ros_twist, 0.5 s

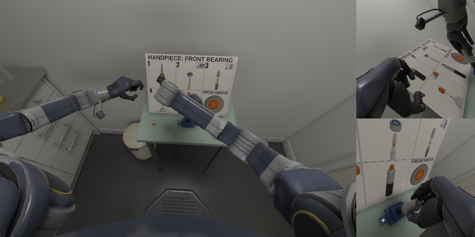R 499 -29 118, 1 0 -100, 58 -82 0, 22, tips 16 27 124, 21 65 126, 4 64 125, -12 64 122, -28 66 109. L 559 201 162, 37 -60 -71, -37 60 -71, 16, tips 17 -25 106, 17 -69 108, 6 -43 75, -10 -40 66, -22 -39 59. Base. Head 3 58. Camera 103 5 692, 52 2 -85, 5 -100 0

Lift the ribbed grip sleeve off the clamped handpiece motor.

right_twist: {linear: {x: -0.001, y: -0.001, z: -0.001}, angular: {x: 0.00, y: 0.02, z: 1.00}}
right_gripper: {position: 0.004}
right_thumb: {thumb_x: 0.003, thumb_y: 0.029, thumb_z: -0.010}
right_index: {index_x: -0.001, index_y: -0.025, index_z: -0.005}
right_middle: {middle_x: 0.000, middle_y: -0.008, middle_z: -0.005}
right_ring: {ring_x: 0.000, ring_y: -0.010, ring_z: 0.000}
right_little: {little_x: 0.000, little_y: -0.008, little_z: 0.000}
left_twist: {linear: {x: 0.000, y: 0.001, z: 0.000}, angular: {x: 0.00, y: 0.00, z: 0.00}}
left_gripper: {position: 0.016}
left_thumb: {thumb_x: 0.000, thumb_y: 0.000, thumb_z: 0.000}
left_index: {index_x: 0.000, index_y: 0.000, index_z: 0.000}
left_middle: {middle_x: 0.000, middle_y: 0.000, middle_z: 0.000}
left_ring: {ring_x: 0.000, ring_y: 0.000, ring_z: 0.000}
left_little: {little_x: 0.000, little_y: 0.000, little_z: 0.000}
cmd_vel: {linear: {x: 0.000, y: 0.000}, angular: {z: 0.000}}
head: {pan: 0.00, tilt: 0.00}
